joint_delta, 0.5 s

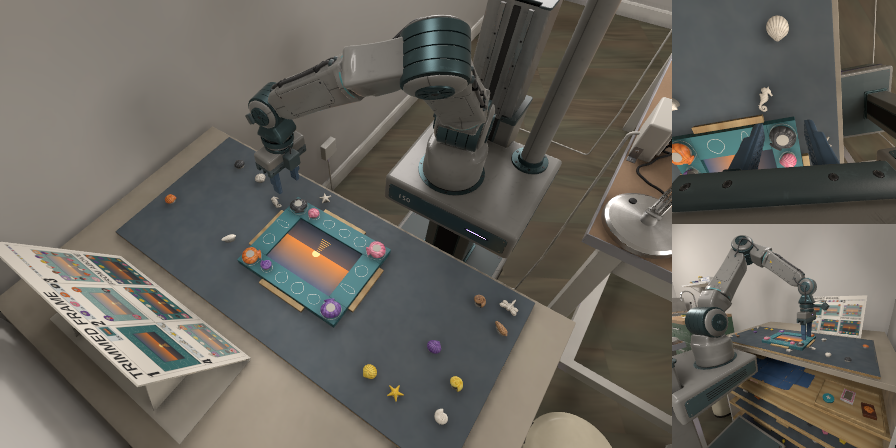R joints -11 37 -71 120 44 55 11, 358 -289 91, 1 0 -100, -100 10 -1, 45. Torso joints 495. Base. Camera 817 228 864, -45 -37 -82, -59 81 -4

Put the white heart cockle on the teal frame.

R686576558370533550490500 B500500500
